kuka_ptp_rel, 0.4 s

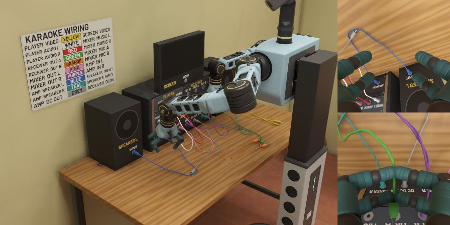R joints 72 26 -92 99 70 -82 -14, 434 -49 153, 4 -1 -100, 3 100 -1, 0, tips 19 -4 110, 19 6 111, -19 8 107, -19 -8 106. L joints 85 122 -106 120 93 -56 -126, 291 486 191, 26 -15 -95, 50 87 -1, 57, tips 19 36 119, 19 -37 119, -19 -37 119, -19 37 119. Torso joints 814. Base. Camera -711 1559 1015, 61 -67 -41, -74 -67 -1

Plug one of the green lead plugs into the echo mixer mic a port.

R: PTP_REL {A1 -0.08, A2 -1.12, A3 -0.99, A4 -2.55, A5 0.36, A6 1.32, A7 -1.55}
L: PTP_REL {A1 0.02, A2 -0.05, A3 -0.06, A4 -0.15, A5 0.09, A6 0.02, A7 -0.13}
